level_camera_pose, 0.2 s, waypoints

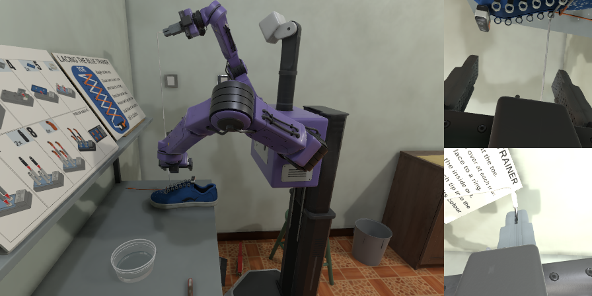R -227 -141 1058, -94 33 4, -32 -93 16, 2. L -172 380 893, -4 62 79, -100 0 -5, 94. Base. Camera 567, 1 31 95, 100 -2 0
R443465515406533504468407516002 L457595473496562579400500495094 B500500500

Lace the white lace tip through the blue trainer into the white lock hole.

R443465515406533504468407516000
